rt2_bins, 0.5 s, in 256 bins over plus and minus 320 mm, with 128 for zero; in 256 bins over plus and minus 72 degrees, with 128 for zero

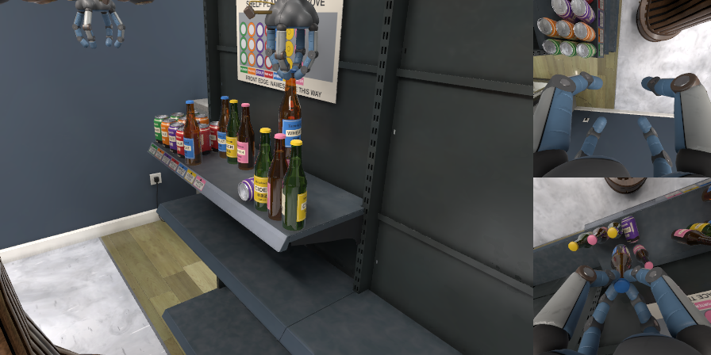R 711 -272 366, 0 0 -100, 89 46 0, 19, tips 0 -19 177, 18 0 178, 0 20 178, -20 0 178. L 439 522 403, 0 0 -100, -63 -78 0, 100, tips 0 60 179, 59 0 179, 0 -60 179, -59 0 179. Base. Camera 62 -1096 502, 53 76 -38, 82 -57 1

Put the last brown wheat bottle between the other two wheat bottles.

0 125 186 131 128 128 75 250 128 128 128 128 128 128 128 128 128 128 128 128 128 128 128 128 128 128 125 128 128 128 128 128 128 128 128 128 128 128 128 128 128 128
